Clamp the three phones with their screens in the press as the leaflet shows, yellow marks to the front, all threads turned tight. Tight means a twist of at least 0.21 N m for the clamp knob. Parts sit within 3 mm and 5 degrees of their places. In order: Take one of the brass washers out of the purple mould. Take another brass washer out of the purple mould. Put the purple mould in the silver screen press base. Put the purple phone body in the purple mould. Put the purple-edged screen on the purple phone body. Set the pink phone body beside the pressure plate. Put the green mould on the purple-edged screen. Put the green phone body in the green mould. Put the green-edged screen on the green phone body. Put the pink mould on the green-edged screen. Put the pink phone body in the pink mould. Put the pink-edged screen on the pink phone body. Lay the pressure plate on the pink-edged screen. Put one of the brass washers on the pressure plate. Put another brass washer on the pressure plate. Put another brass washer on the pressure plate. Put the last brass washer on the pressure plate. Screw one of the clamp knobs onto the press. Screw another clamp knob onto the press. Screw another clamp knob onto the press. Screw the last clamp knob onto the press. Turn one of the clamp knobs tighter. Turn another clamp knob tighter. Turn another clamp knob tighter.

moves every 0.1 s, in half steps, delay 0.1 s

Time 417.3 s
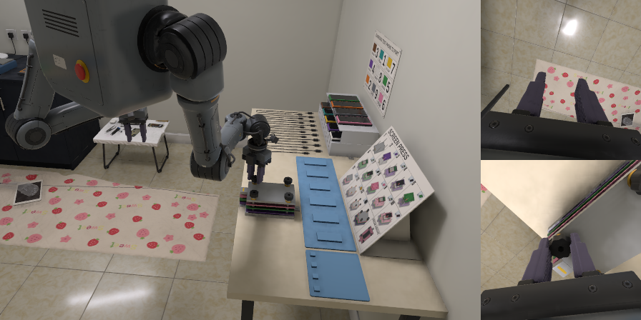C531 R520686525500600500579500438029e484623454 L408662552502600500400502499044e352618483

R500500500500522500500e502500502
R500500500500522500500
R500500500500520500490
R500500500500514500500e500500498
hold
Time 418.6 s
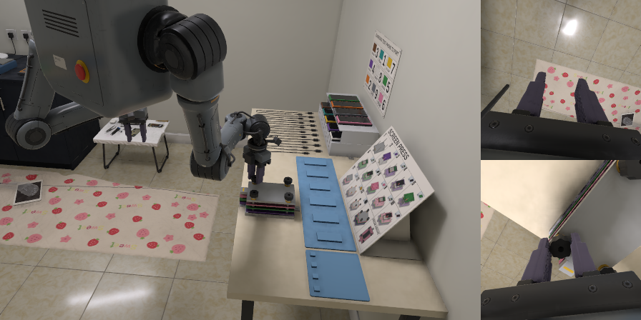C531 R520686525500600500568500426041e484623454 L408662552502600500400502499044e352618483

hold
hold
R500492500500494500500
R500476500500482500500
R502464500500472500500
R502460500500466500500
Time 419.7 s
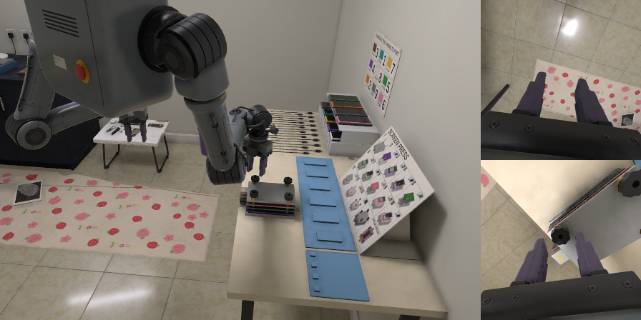C531 R520677524500600500584500445041e494623449 L408662552502600500400502499044e352618483

hold
hold
R505500497500476500503
R509500493500450500500
R514500486500428500500
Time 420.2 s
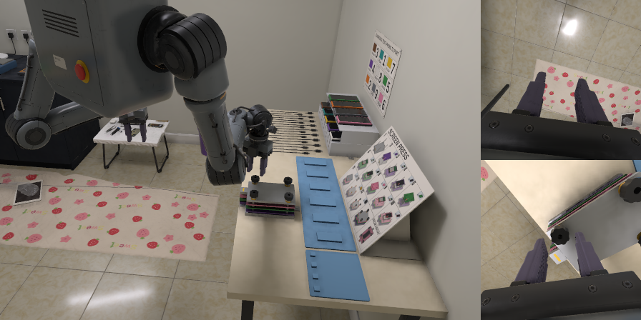C531 R520677524500600500590500457041e494623448 L408662552502600500400502499044e352618483

R517500484500410500500
R519500483500402500500
R519500483500400500500
R517500483500400500500
R517500483500400500500
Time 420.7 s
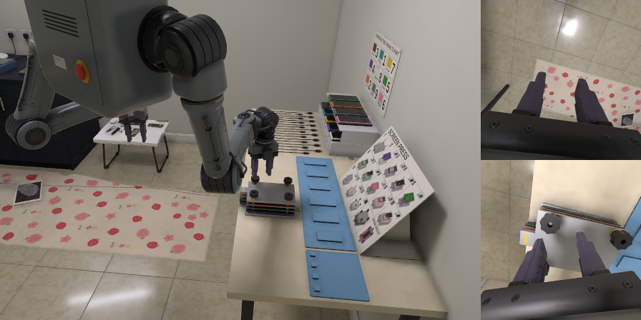C531 R526677519500600499587500550044e491625440 L408662552502600500400502499044e352618483

R519500483502400500500
R519500483500400500500
R517500483500400500500
R519500483500400500500
R519500485500400500500
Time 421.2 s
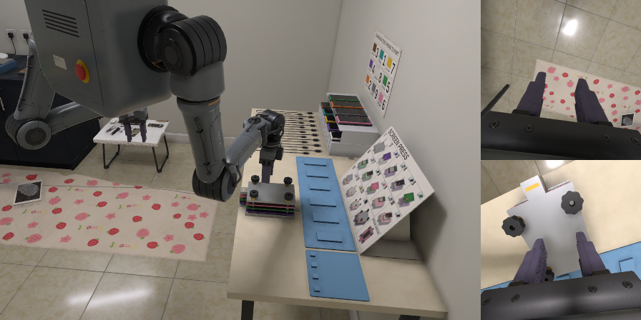C531 R531677514500600500509500600044e487626436 L408662552502600500400502499044e352618483

R517500484500400500500
R517500483500400500500
R519500483500400500500
R519500483500400500500
R517500483500400500500
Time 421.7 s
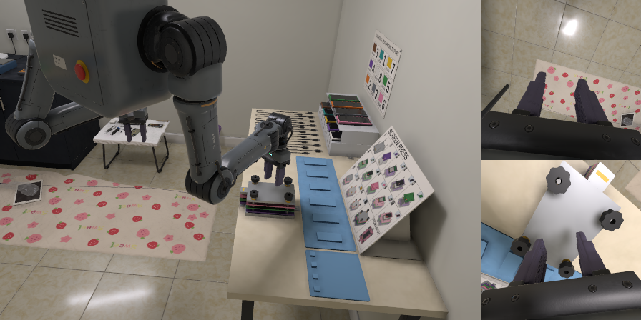C531 R536677510500600500423500564044e483627436 L408662552502600500400502499044e352618483

R517500483500400500500
R519500485500400500500
R519500485498400500500
R519500483498400500500
R517500483500400500500
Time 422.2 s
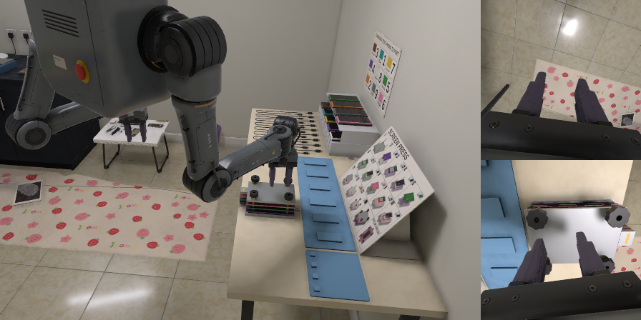C531 R541677505500600500404500473044e482626439 L408662552502600500400502499044e352618483

R517500483500400500500
R519500483500400500500
R519498483500400500500
R519498485500400500500
R517500484498404500500
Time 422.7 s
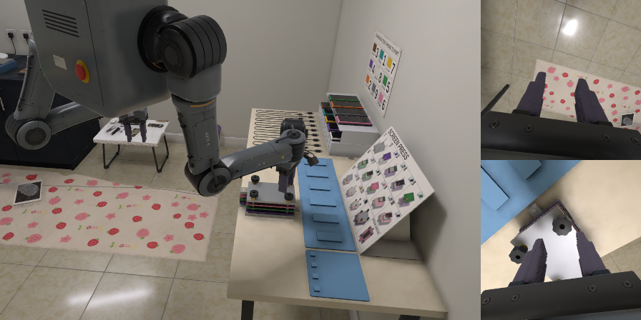C531 R546677500500600500467500406044e483625444 L408662552502600500400502499044e352618483

R514500488500422500500
R510500491500444500500
R505500495500472500500e506496515
R503500496500492500500
R500500500
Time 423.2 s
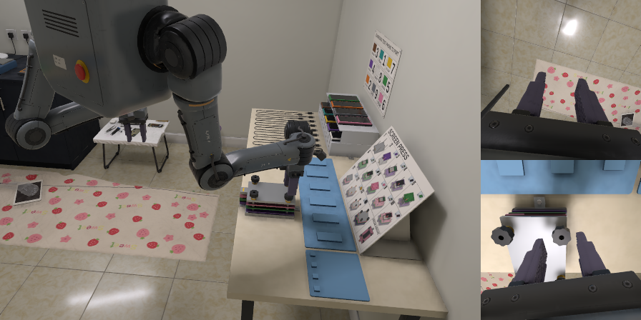C531 R548677498500600500511500401044e485624448 L408662552502600500400502499044e352618483

hold
R500504500
R500518500
R500534498498502500500
R498540498
R498534498
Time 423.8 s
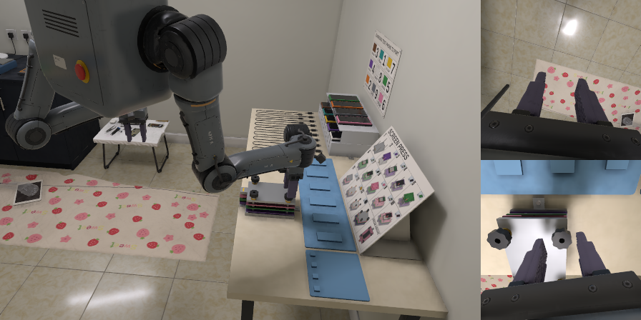C531 R548682498500600499510499400044e490625442 L408662552502600500400502499044e352618483

R500518500
hold
R500500502
hold
R500500500500500500477
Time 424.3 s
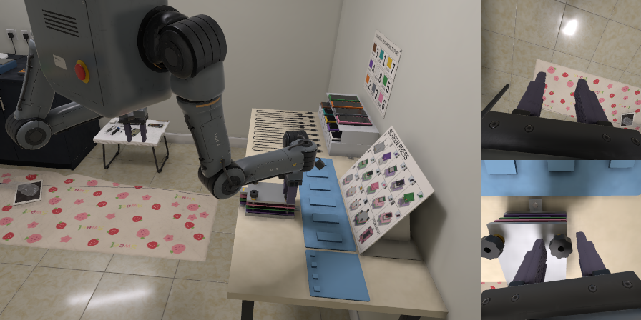C531 R548685498500600499510499400044e492625440 L408662552502600500400502499044e352618483

hold
R500500500
hold
hold
hold
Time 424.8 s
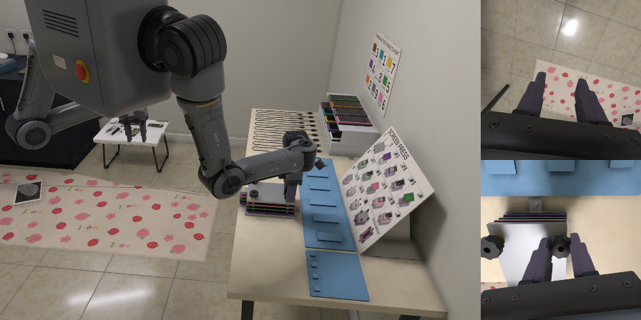C531 R548685498500600499509499400029e492625440 L408662552502600500400502499044e352618483

R500500500500508500500
R500500500500548500504
R500500500500592500500
R500500500500612500500
R500500500500616500500
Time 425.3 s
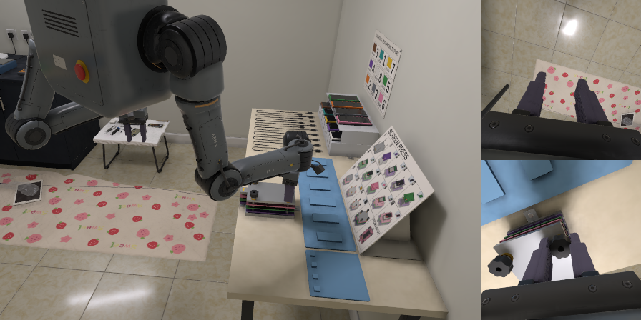C531 R548685498500600499454499411029e488626438 L407662552502600500400502499044e352618483

R500500500500616500500
R500500500500616500500
R500500500500616498500
R500500500500610498500
R500500500500584500500
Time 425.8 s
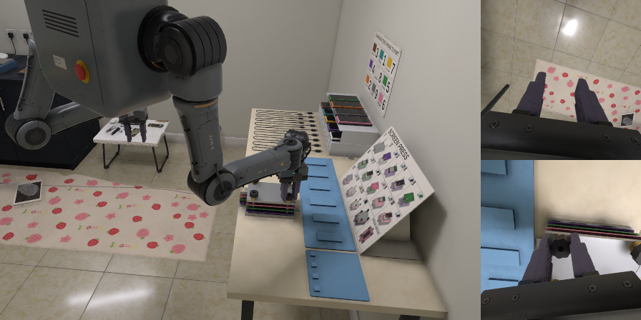C531 R548685498500600499400500500029e485627434 L408662552502600500400502499044e352618483

R500500500500554500500
R500500500500540500500
R500500500500538500500
R500500500500538498500
R500500500500538498500
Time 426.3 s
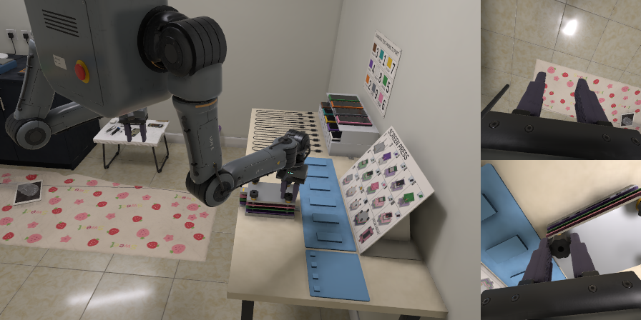C531 R548685498500600499409500542029e485627434 L408662552502600500400502499044e352618483

R500500500500538500500
R500500500500540500500
R500500500500540500500
R500500500500538500500
R500500500500538500500
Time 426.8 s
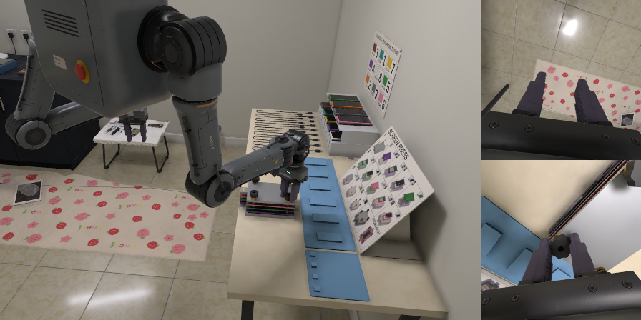C531 R548685498500600500430500572029e485627433 L408662552502600500400502499044e352618483

R500500500500544500500
R502500500500570500500
R502500500498594500500
R502500500498580500500
R500500500500554498500
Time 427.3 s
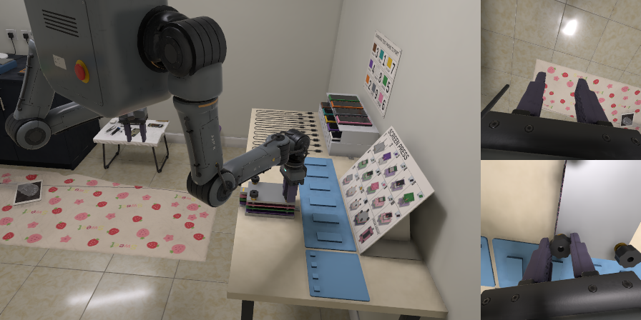C531 R548685498499600499487501599029e486627434 L407662552502600500400502499044e352618483

R500500500500542498500
R500500500500540500500
R502500500500538500500
R502500500500544500500
R502500500500570500500
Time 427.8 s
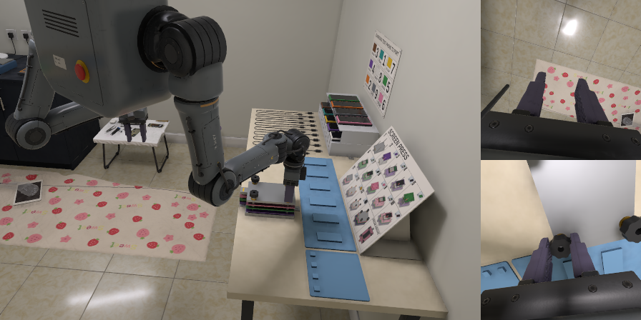C531 R548685498500600500527500596029e486627434 L407662552502600500400502499044e352618483

R500500500500594500500
R500500500498582500500
R500500500498554500500
R500500500500540500500
R500500500500538500500
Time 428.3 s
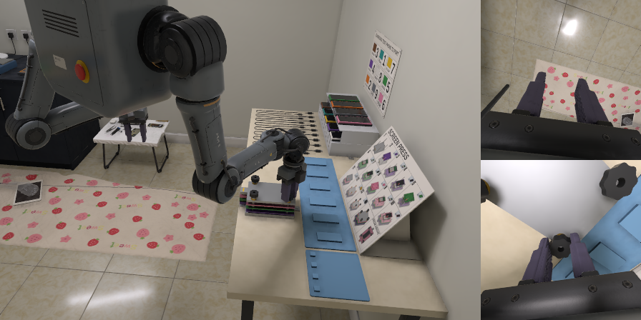C531 R548686498500600499579501561029e489626436 L408662552502600500400502499044e352618483

R500500500500540500500
R500500500500540500500
R500500498500546498500
R500500498500550498500
R500500500498540500500
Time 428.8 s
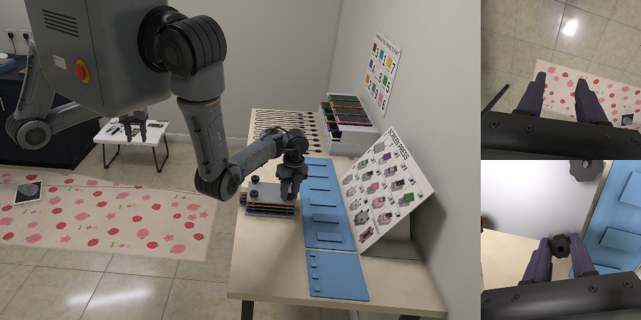C531 R548686498500600500597500525029e490626438 L408662552502600500400502499044e352618483

R500500500498526500500
R500500500500520500500
R500500498500518500500
R500500498500518500500
R500500500500522500500
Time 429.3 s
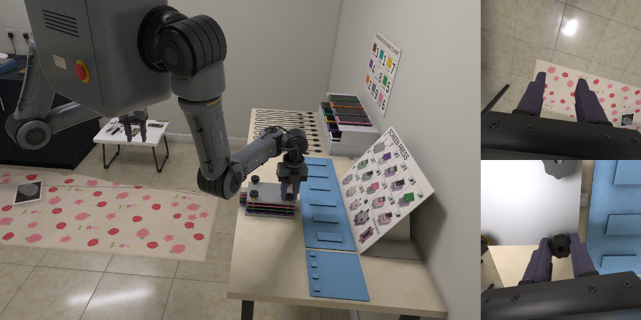C531 R548686498500600499600500505029e491625439 L408662552502600500400502499044e352618483

R500500500500536500500
R500500500500498500500
R500500500500480500490
hold
hold
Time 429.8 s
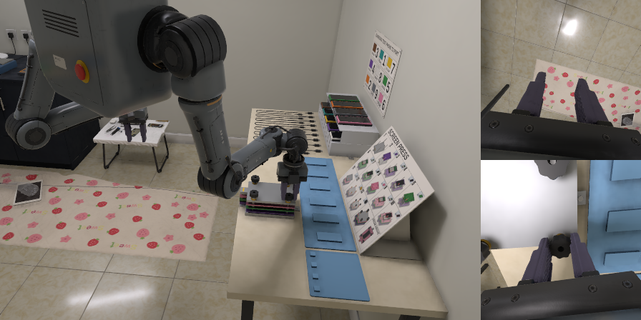C531 R548686498500600499600500502029e491625439 L408662552502600500400502499044e352618483

hold
R500500500500508500500
R500500500500516500500
R500500500500520500500
R500500500500522500500
R500500500500522500500
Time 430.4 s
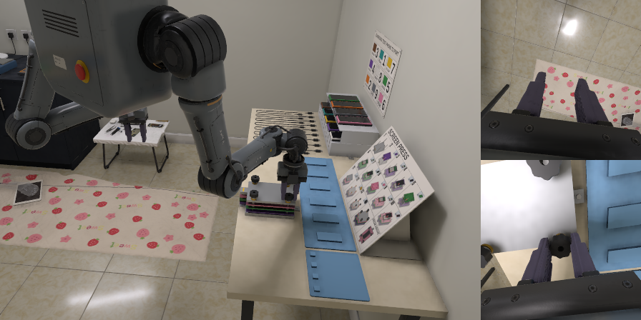C531 R548686498500600499600500491030e491625440 L408662552502600500400502499044e352618483

R500500500500520500500
R500500500500514500500
hold
hold
R500500500500504500511
hold
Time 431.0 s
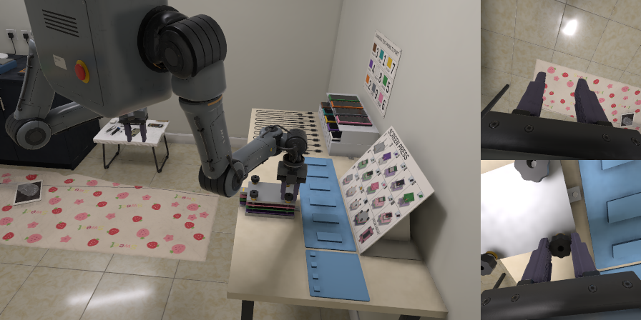C531 R548686498500600500598500482030e492625440 L408662552502600500400502499044e352618483

hold
hold
hold
hold
R502492500
R502476500
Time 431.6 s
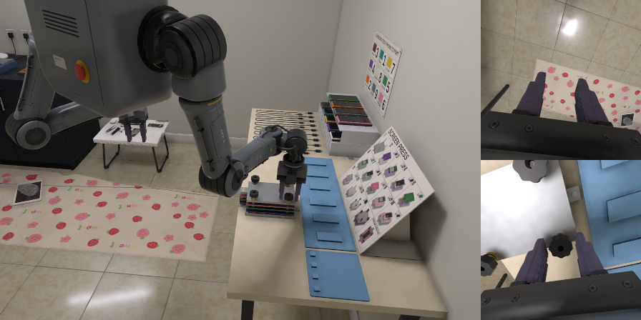C531 R548686498500600499598500481041e492625440 L408662552502600500400502499044e352618483

R502464500e531498469
R500460500e530498466
R498468500
hold
hold
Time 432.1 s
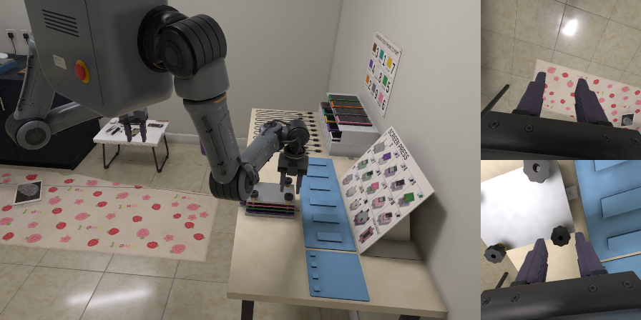C531 R548677498500600499598500481041e499624433 L408662552502600500400502499044e352618483

hold
hold
R502500502500476500503
R501500506500448500500
R500500510502424500500
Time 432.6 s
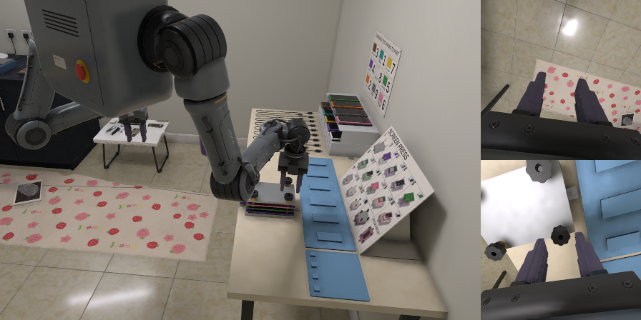C531 R548677499500600499600500494041e498625434 L408662552502600500400502499044e352618483

R500500514502406500500
R500500514500398500500
R502500514500398500500
R502500514500398500500
R502500514500398500500
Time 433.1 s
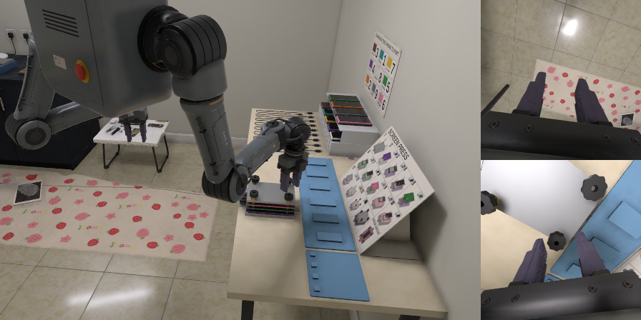C531 R548677502500600500566500575044e493626435 L408662552502600500400502499044e352618483

R502500514500398500500
R502500514502398500500
R500500514502398500500
R500500514500398500500
R502500514500398500500
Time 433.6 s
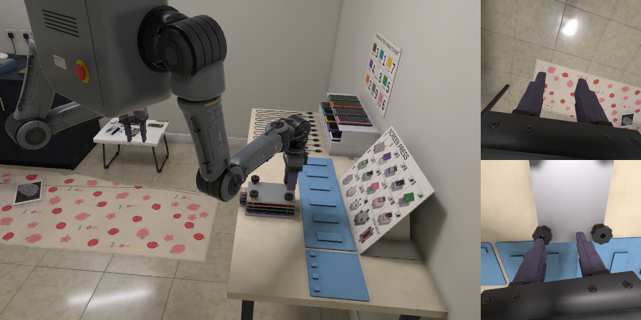C531 R548677506500600500475500597044e490626438 L408662552502600500400502499044e352618483

R502500514500398500500
R502500514500398500500
R502500514500398500500
R502500514500398500500
R502500514500398502500
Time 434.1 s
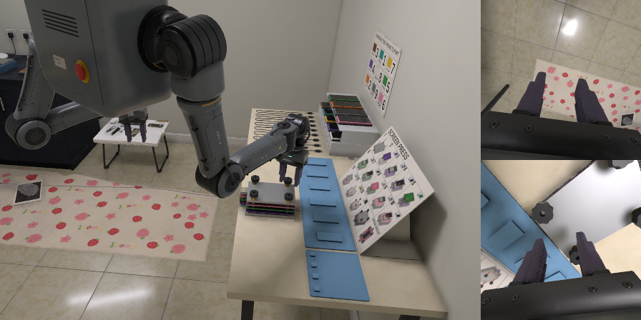C531 R549677510500600500405500533044e490625442 L408662552502600500400502499044e352618483

R502498514500398502500
R502498514502398500500
R502500514502398500500
R500502514500398500500
R502500514500398500500
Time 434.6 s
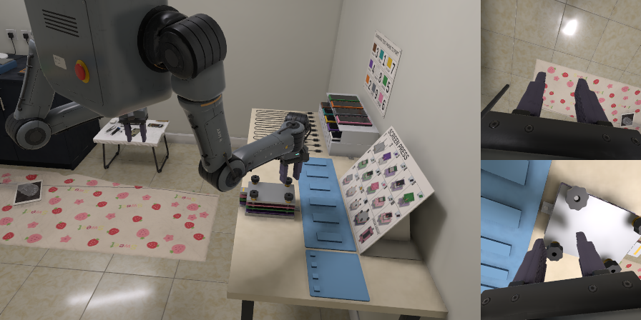C531 R549677514500600500421500439044e493623448 L408662552502600500400502499044e352618483

R502498514500398500500
R502500514500398500500
R502500514500398500500
R502500512500398500500
R502500514500398502500
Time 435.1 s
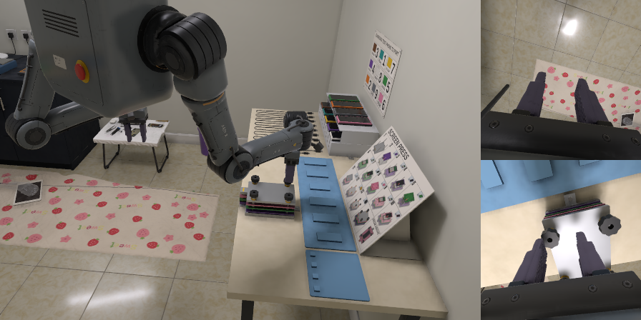C531 R549677518500600500507500400044e499620453 L408662552502600500400502499044e352618483

R502500514500398502500e525486520
R502498514500402500500e516492511
R500500510500420500500e511494506
R499500508500442500500e508496503
R501500504500470500500e504498501
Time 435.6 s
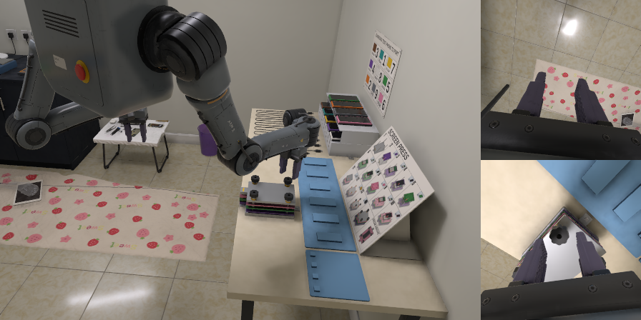C531 R550677522500600500580500440044e503618457 L408662552502600500400502499044e352618483

R500500500500490500500
R500500500
hold
R500502500
R500518500
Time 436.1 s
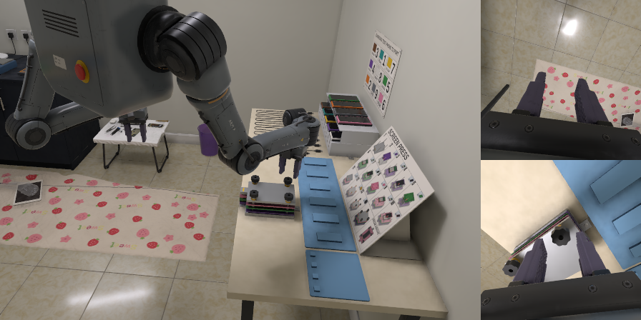C531 R550677522500600500585500448044e504618456 L408662552502600500400502499044e352618483

R500536502502502502500
R502538500
R502532500
R500520500
hold
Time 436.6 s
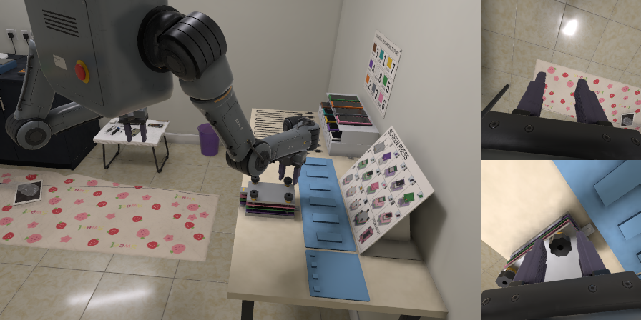C531 R550685522499600500585501447044e510617452 L408662552502600500400502499044e352618483

hold
hold
hold
R498500500500500498477
hold
R500500500
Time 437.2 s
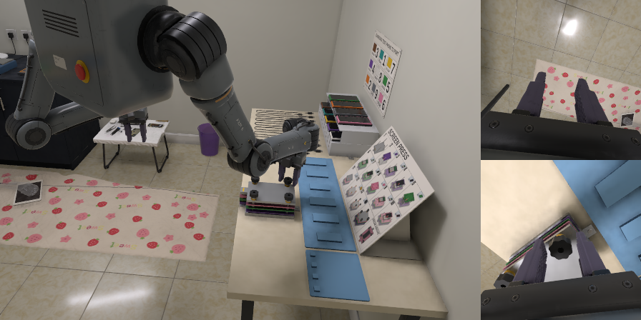C531 R550685522500600500585500447044e509617451 L408662552502600500400502499044e352618483

hold
hold
hold
R500500500500508502500
R500500502500550502500
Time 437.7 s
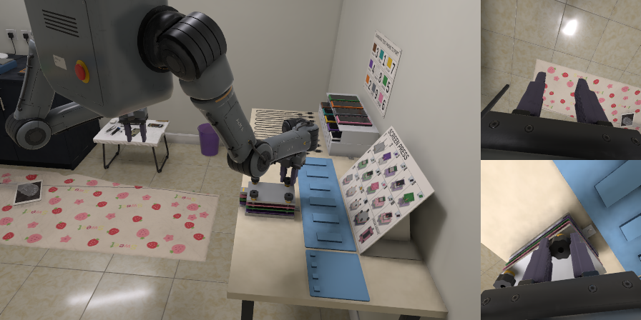C531 R550685522500600500584500446029e509617452 L408662552502600500400502499044e352618483

R500500502500594500504
R500500502500614500500
R500500502500618500500
R500500502500618500500
R500500502500618502500
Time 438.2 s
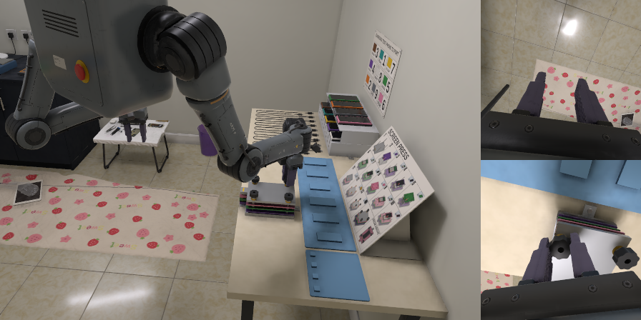C531 R550686522500600500509500400029e501621450 L407662552502600500400502499044e352618483

R500500502500618502500
R500500502500618500500
R500500502500618500500
R500500502500618500500
R500500502500618500500
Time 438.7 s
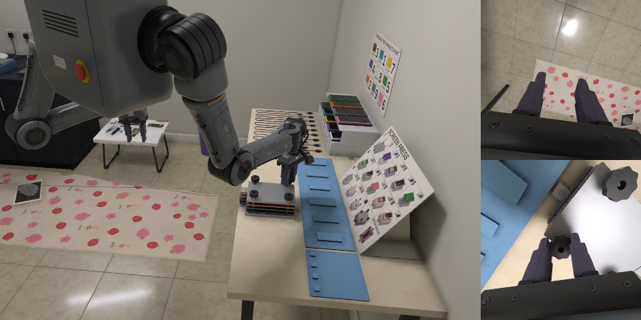C531 R550686522500600500415500448029e496622450 L408662552502600500400502499044e352618483

R500500502500618500500
R500500502500618500500
R502500502500618500500
R502500502500618500500
R502500502500618500500e497490530
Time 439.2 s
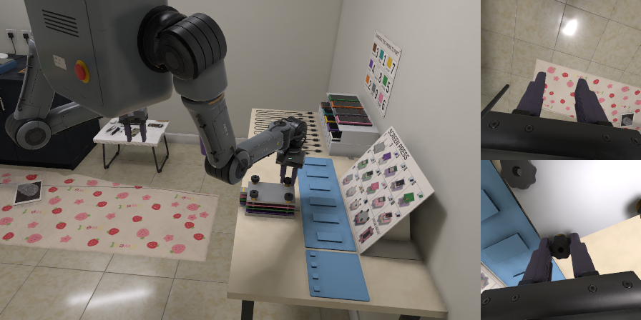C531 R550686522500600500415500553029e495622452 L407662552502600500400502499044e352618483

R502500502500618500500
R502500502500616500500
R502500502500594500500
R502500502500570500500
R502500502500560500500
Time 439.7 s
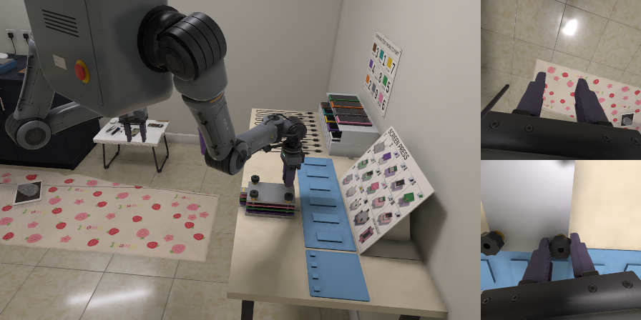C531 R550686522500600500498500600029e494619460 L408662552502600500400502499044e352618483

R502500502500558500500
R502500502500558500500
R502500502500558500500
R502500502500558500500
R502500502500558500500
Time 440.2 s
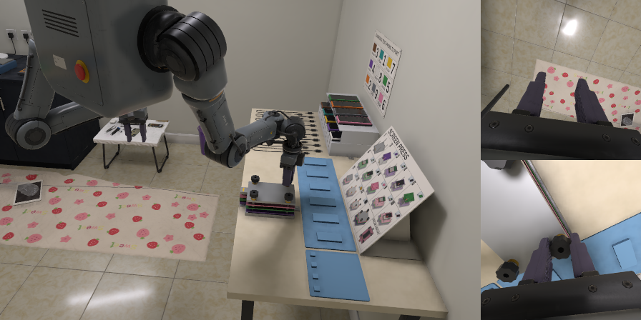C531 R550686522500600500550500586029e493616466 L408662552502600500400502499044e352618483

R502500502500558500500e495492517
R502500500500556500500e497496508
R502500500500556500500e499498504
R502500500500558500500e500500502
R500500502500558500500e500500502
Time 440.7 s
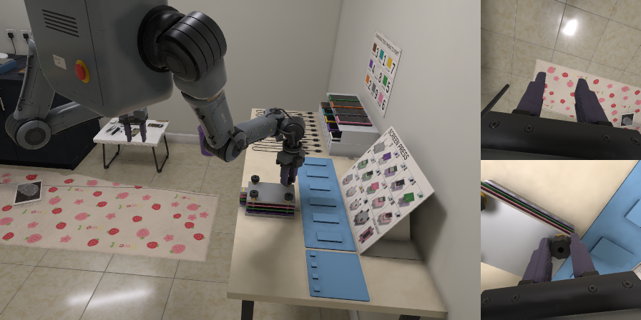C531 R550686522500600500588500548029e493615468 L407662552502600500400502499044e352618483

R500500502500556500500e500498502
R500500500500556500500e500498502
R500500500500556500500e500500498
R500500500500556500500e500500498
R500500500500556500500e502500500
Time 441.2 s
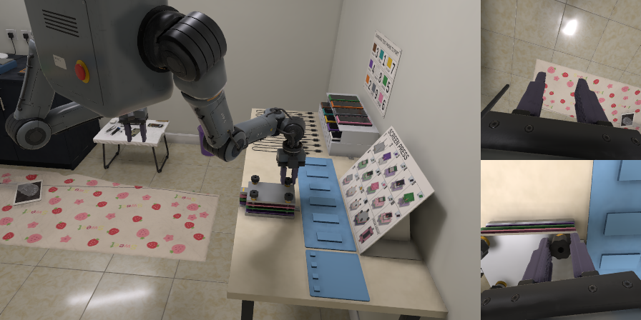C531 R550686522500600500600500501029e492615468 L408662552502600500400502499044e352618483

R500500500500558500500e502500500
R500500500500558500500e502498502
R500500500500556500500e502498502
R500500500500556500500e502500502
R500500502500556500500e502498502
